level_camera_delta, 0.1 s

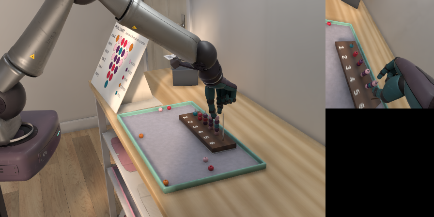R 137 492 1125, 0 100 0, 55 0 83, 11, tips 15 28 124, 15 66 126, 6 43 71, -10 40 65, -21 39 59. Camera 598, -2 39 92, 100 5 0

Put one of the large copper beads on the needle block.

R473485505500499500501t500500500i500500500m500500502r500500501l500500500
